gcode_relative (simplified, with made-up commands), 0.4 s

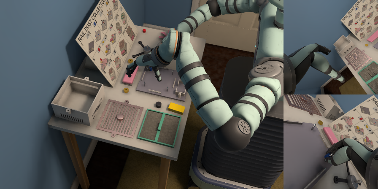R 534 -53 26, 3 4 -100, 91 40 5, 7, tips 11 29 104, 20 49 105, 5 49 105. L 468 309 377, 0 0 -100, -100 0 0, 81, tips 13 10 103, 18 -89 104, 3 -90 105. Base. Camera 287 992 1166, 17 -60 -78, -96 -28 1

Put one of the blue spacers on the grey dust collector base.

T1 G91 G1 X-0.3 Y0.0 Z0.6 A0.0 B0.0 C0.0 S8.9
T1 M100 (thumb) -1.6 -11.1 3.1
T1 M100 (index) 0.9 6.2 1.3
T1 M100 (middle) 0.2 5.5 1.4
